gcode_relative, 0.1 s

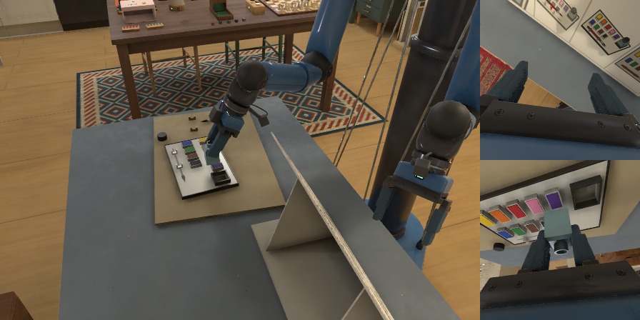R 619 -114 912, 47 -15 -87, 31 95 0, 35. L 435 353 929, 47 18 -87, 17 -98 -11, 94. Base. Camera 981 619 1505, -41 -67 -62, -85 53 -1

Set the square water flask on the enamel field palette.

T1 G91 G1 X0.6 Y14.2 Z-2.3 A-0.2 B-0.3 C1.4 S25.5
